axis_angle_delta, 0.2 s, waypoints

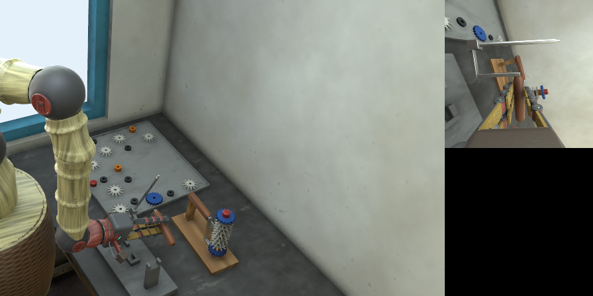R 437 -222 155, 95 3 -32, 32 -22 92, 22. Base. Camera -174 -1085 1295, 53 58 -62, 81 -56 17

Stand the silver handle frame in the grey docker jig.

position: -5.6 -3.6 0.1; rotation: -0.59 -0.79 0.17 17.1; gripper: 0.0
base: 0.1 0.0 0.0
